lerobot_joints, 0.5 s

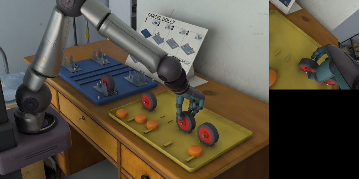R joints 31 26 -17 98 54 43 -83, 489 -292 72, 0 0 -100, 100 3 0, 40, tips 15 19 125, 24 74 126, 6 74 125, -10 40 66, -21 39 59. Torso joints 524. Base. Camera -258 -977 661, 54 71 -44, 80 -60 0
{"j1.pos": 31.2, "j2.pos": 26.0, "j3.pos": -17.1, "j4.pos": 97.9, "j5.pos": 54.1, "j6.pos": 42.8, "j7.pos": -83.4, "grip.pos": 42, "thumb_x.pos": 15.1, "thumb_y.pos": 19.2, "thumb_z.pos": 124.6, "index_x.pos": 24.2, "index_y.pos": 74.1, "index_z.pos": 125.9, "middle_x.pos": 6.2, "middle_y.pos": 74.2, "middle_z.pos": 125.3, "ring_x.pos": -10.0, "ring_y.pos": 40.3, "ring_z.pos": 66.0, "little_x.pos": -21.1, "little_y.pos": 39.5, "little_z.pos": 58.9, "t1.pos": 523.6, "forward.pos": 0.0, "left.pos": 0.0, "turn_left.pos": 0.0}

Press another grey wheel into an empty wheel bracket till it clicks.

{"j1.pos": 31.2, "j2.pos": 26.1, "j3.pos": -17.1, "j4.pos": 98.0, "j5.pos": 54.3, "j6.pos": 42.7, "j7.pos": -83.5, "grip.pos": 8, "thumb_x.pos": 15.0, "thumb_y.pos": 32.2, "thumb_z.pos": 124.6, "index_x.pos": 24.2, "index_y.pos": 60.1, "index_z.pos": 125.9, "middle_x.pos": 6.2, "middle_y.pos": 61.3, "middle_z.pos": 125.5, "ring_x.pos": -10.0, "ring_y.pos": 40.2, "ring_z.pos": 65.9, "little_x.pos": -20.8, "little_y.pos": 39.5, "little_z.pos": 59.0, "t1.pos": 523.6, "forward.pos": 0.0, "left.pos": -0.1, "turn_left.pos": 0.0}
